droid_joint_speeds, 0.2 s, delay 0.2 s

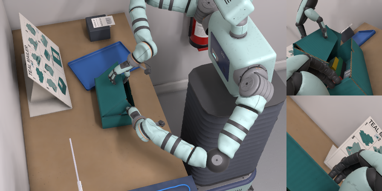R joints 96 54 -88 120 74 -95 130, 512 -104 957, 13 -2 -99, 99 -10 13, 28, tips 13 20 104, 18 60 104, 3 62 104. L joints 49 44 -44 95 114 -54 -25, 489 43 879, -3 -41 -91, -26 88 -39, 30, tips 13 -18 105, 18 -60 105, 3 -61 105. Torso joints 228. Base. Camera 792 1074 2307, -20 -61 -77, -96 29 2

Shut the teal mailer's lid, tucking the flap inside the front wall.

[-0.37, -0.26, -0.30, 0.22, -0.78, -0.86, 0.86, 0.63, 0.000, -0.006, 0.003, 0.000, 0.006, 0.000, 0.000, 0.006, 0.000, 0.00, 0.00, 0.00, 0.00, 0.00, 0.00, 0.00, 0.63, 0.000, 0.000, 0.000, 0.000, 0.000, 0.000, 0.000, 0.000, 0.000, 0.000, 0.000, 0.000, 0.00]
